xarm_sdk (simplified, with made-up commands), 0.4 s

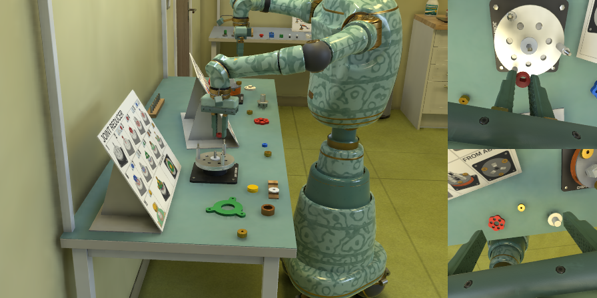R 398 -240 1080, 0 -1 -100, -9 -100 1, 110. L 546 350 951, 0 -1 -100, 92 -39 0, 19. Base. Camera 727 1929 1538, -11 -92 -37, -99 12 2
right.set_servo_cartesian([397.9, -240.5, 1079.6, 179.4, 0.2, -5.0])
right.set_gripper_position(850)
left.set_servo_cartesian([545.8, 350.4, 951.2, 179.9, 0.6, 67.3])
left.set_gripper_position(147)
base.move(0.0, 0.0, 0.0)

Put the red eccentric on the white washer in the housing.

right.set_servo_cartesian([398.1, -240.8, 1079.3, 179.4, 0.2, -5.0])
left.set_servo_cartesian([561.2, 374.8, 920.3, 179.9, 0.1, 78.7])
left.set_gripper_position(0)
base.move(0.1, 0.2, 0.0)
